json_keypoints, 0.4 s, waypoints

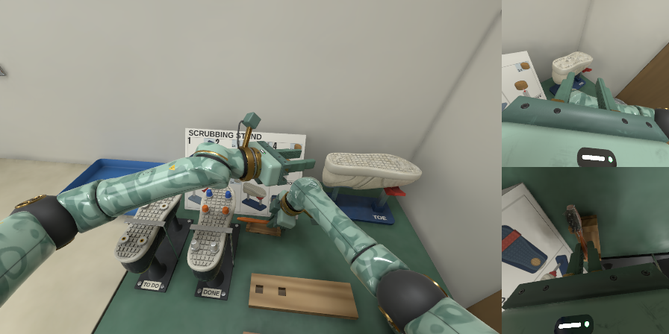R 572 6 839, 14 41 -90, -99 2 -14, 9. L 530 -50 1142, 51 -84 -20, -84 -53 10, 40. Base. Head 8 39. Camera 137 12 1428, 77 11 -63, 14 -99 0
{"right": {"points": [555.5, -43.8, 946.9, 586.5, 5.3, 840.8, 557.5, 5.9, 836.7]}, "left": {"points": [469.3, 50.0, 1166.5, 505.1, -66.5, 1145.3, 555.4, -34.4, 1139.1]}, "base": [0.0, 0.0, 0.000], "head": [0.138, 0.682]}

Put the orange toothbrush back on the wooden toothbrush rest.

{"right": {"points": [554.1, -43.1, 932.5, 597.8, 5.9, 828.4, 543.9, 7.1, 820.6]}, "left": {"points": [469.1, 49.9, 1166.4, 505.1, -66.6, 1145.3, 555.3, -34.5, 1139.1]}}
